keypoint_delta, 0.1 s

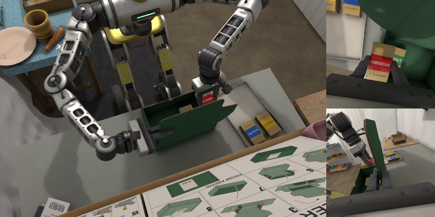R 23 828 317, 90 21 38, 39 0 -92, 8. L 174 907 466, 10 98 -20, -90 0 -43, 54. Base. Camera 1821, 1 90 43, 100 -1 0

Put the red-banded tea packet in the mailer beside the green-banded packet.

R500501500502500495498500504 L451501480502500503495500497 B500500500
